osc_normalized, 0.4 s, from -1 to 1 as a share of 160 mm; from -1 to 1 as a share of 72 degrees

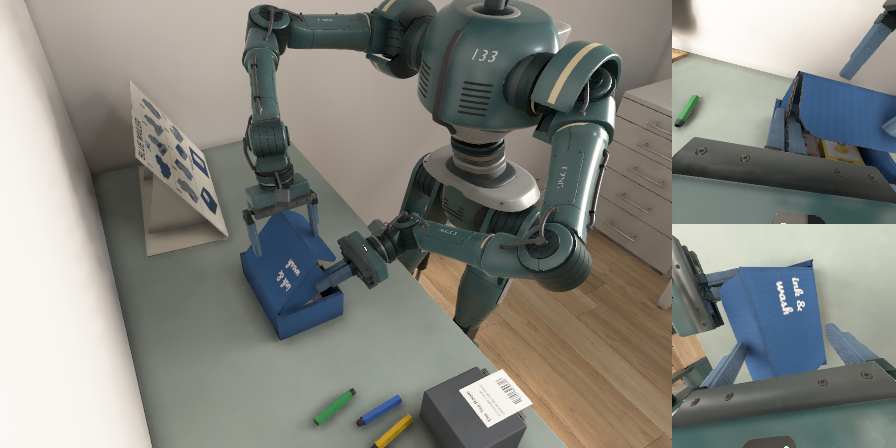R 510 -47 158, 1 16 -99, 98 -20 -2, 110. L 501 48 103, 95 -19 -24, -20 -98 1, 2. Base. Camera 886 565 770, -49 -60 -63, -77 64 0

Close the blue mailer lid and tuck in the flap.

[-0.051, 0.011, 0.110, 0.000, 0.000, 0.000, -1.00, 0.003, 0.002, -0.003, -0.001, -0.003, -0.003, 0.59, 0.000, 0.000, 0.000]
